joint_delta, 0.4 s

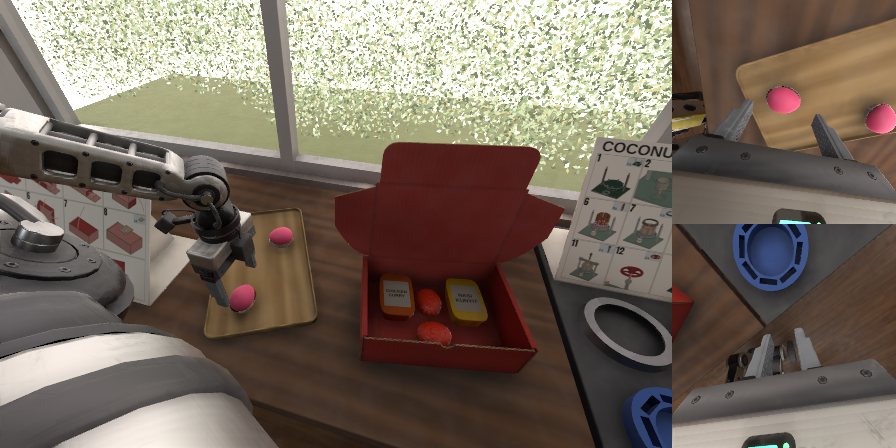R joints 102 64 -111 129 -102 74 -114, 372 -236 148, 18 0 -98, 0 -100 0, 31. L joints 44 106 -74 127 -98 60 -41, 246 424 82, 0 0 -100, 91 41 0, 83. Torso joints 372. Base. Head 42 40. Camera 103 56 514, 57 51 -65, 66 -75 0

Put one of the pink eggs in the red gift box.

L483479482487470475499500 B500500500
